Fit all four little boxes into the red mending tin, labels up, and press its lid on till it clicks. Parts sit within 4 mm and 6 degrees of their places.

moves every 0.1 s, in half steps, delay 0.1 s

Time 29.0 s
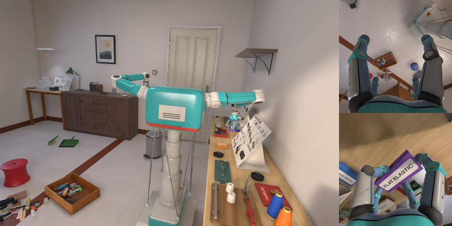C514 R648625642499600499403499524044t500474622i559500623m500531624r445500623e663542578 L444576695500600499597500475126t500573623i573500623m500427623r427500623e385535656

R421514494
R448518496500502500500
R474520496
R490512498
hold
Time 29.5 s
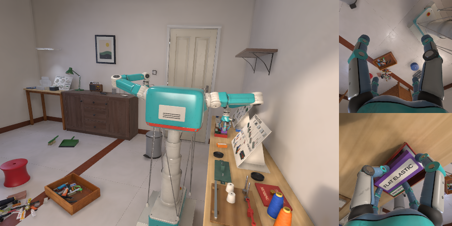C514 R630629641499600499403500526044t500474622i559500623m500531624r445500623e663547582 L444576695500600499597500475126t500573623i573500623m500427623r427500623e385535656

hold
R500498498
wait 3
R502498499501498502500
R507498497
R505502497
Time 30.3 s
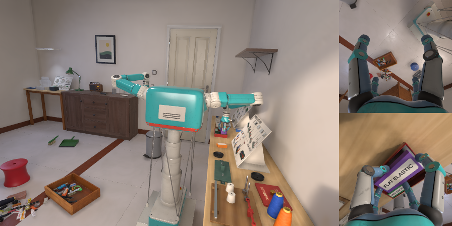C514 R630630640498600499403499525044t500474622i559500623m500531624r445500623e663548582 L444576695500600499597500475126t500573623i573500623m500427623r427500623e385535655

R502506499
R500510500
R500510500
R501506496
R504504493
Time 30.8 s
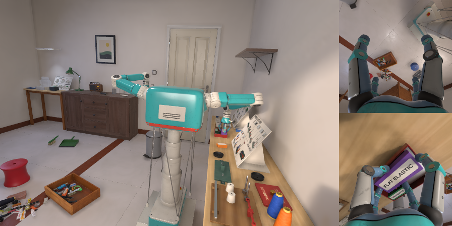C514 R631633640498600500403498525044t500474622i559500623m500531624r445500623e663549582 L444576695500600499597500475126t500573623i573500623m500427623r427500623e385535655

R504504493
R503504497
R503504497
R500504498
hold
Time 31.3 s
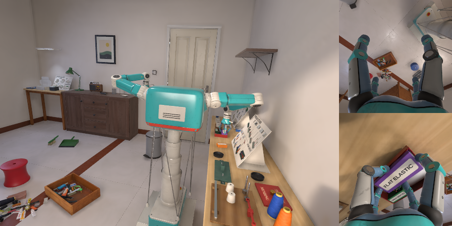C514 R632634639498600500403498525044t500474622i559500623m500531624r445500623e663549581 L444576695500600499597500475126t500573623i573500623m500427623r427500623e385535655

hold
hold
Rt500480501i506500500m500517501r492500500
Rt500470501m500520501
Rt500467501i506500500m500520501r491500500
Rt500482498i505500499m500516498r493500499
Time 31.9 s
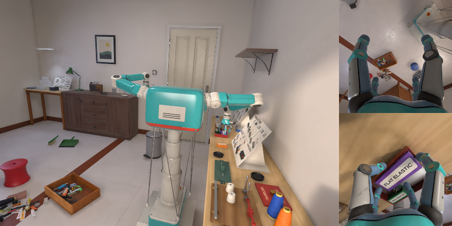C514 R632635639498600500403498525058t500466623i561500623m500537625r443500623e663549581 L444576695500600499597500475126t500573623i573500623m500427623r427500623e385535655

Rt500498499i502500500m500507498r495500500
Rt500505500m500502498r498500500
hold
hold
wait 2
R501478502
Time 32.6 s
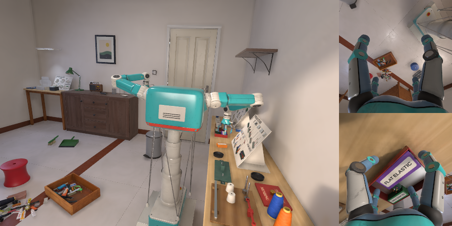C514 R632635639498600500403498525093t500447623i566500623m500553623r434500623e663549581 L444576695500600499597500475126t500573623i573500623m500427623r427500623e385535655

R509458506
R536450523500502500500
R562456541500504500500
R580470554500504500500
R586484555500504500500
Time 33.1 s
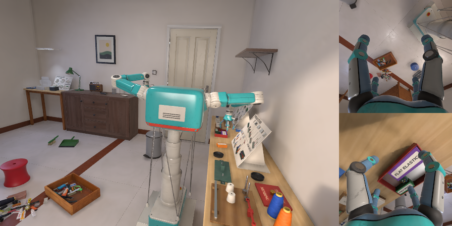C514 R639626645498600500403498526093t500447623i566500623m500553623r434500623e663545581 L444576695500600500597500475126t500573623i573500623m500427623r427500623e385535655

R589492558500506498500e499514539
R589494558500506498500
R589498558500506498500
R590504556499506498500
R588506556499506498500
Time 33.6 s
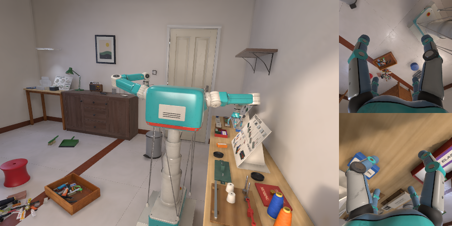C514 R663624661498600499405498531093t500447623i566500623m500553623r434500623e662550592 L444576695500600499597500475126t500573623i573500623m500427623r427500623e385534655

R580510552501504496500
R559512537501504496500
R536512521
R518506510
R507500504
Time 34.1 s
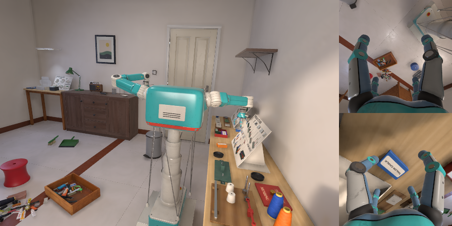C514 R680628674498600499406499535093t500447623i566500623m500553623r434500623e658558607 L444576695500600499597500475126t500573623i573500623m500427623r427500623e385534655

hold
hold
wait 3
R500498498
hold
hold
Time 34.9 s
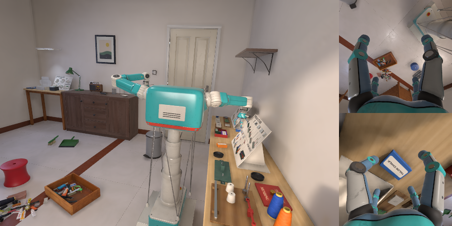C514 R682628674499600499406500535093t500447623i566500623m500553623r434500623e657559608 L444576695500600499597500475126t500573623i573500623m500427623r427500623e385534655

R499498498
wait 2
R498520500
R498544500
R498548500
R499538498
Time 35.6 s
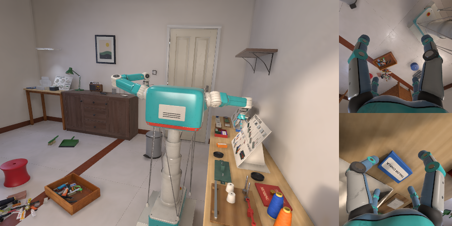C514 R681632674499600499406500535093t500447623i566500623m500553623r434500623e657561609 L444576695500600499597500475126t500573623i573500623m500427623r427500623e385534655

R499520498
hold
hold
hold
Rt500510500i489500501m500490500r514500502
Ri480500503r520500503
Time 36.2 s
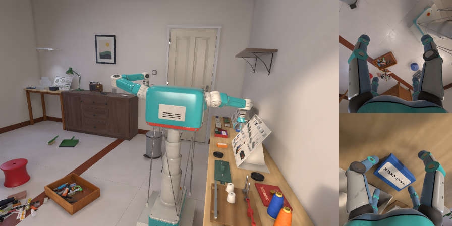C514 R681639674499600499406500535093t500447623i566500623m500553623r434500623e656564610 L444576695500600499597500475126t500573623i573500623m500427623r427500623e385534655

Ri480500502r520500502
Ri480500500r520500500
Rt500507498i483500499m500496500r517500499
Rt500511496i486500498m500495500r513500498
Rt500513495m500493500
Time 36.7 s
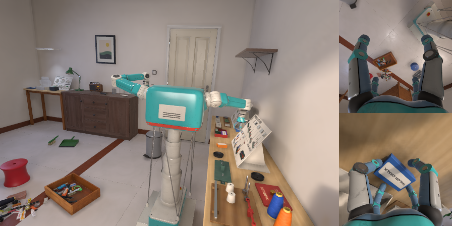C514 R681639674499600499406500535076t500455623i543500625m500545623r458500625e656564610 L444576695500600499597500475126t500573623i573500623m500427623r427500623e385534655

Rt500513495m500490500
Rt500510498m500485499r502500499
Rt500507501i497500499m500481498r504500499
hold
hold
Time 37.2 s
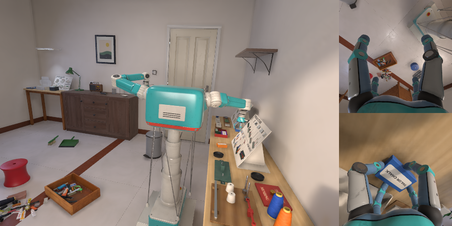C514 R681639674499600499406499535074t500460621i533500624m500547624r467500624e656564610 L444576695500600499597500475126t500573623i573500623m500427623r427500623e385534655

R499476498
R494454490500502500500
R475446465500510500500
R454454436500520502500
R442466416498530501500
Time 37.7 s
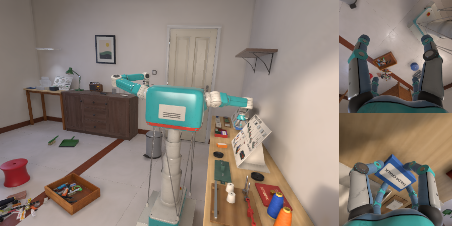C514 R679632671499600499407500538074t500459623i533500623m500546624r467500624e659559604 L444576695500600499597500475126t500573623i573500623m500427623r427500623e385534655

R437478411498534501500e517446411
R433488408498536501500
R432492406498538501500
R434492406498538501500
R433488410497536503500
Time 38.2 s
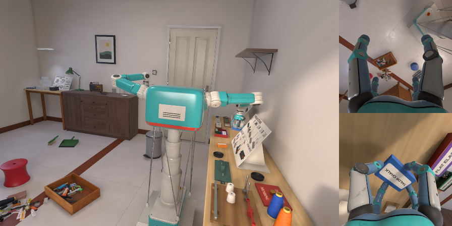C514 R664627649499600497421501561074t500459623i533500623m500546624r467500624e663545581 L444576695500600499597500475126t500573623i573500623m500427623r427500623e385534655

R429478417497536503500
R429464428497536503500
R438438459497536503500
R450416494500536502500
R469408534500538502500
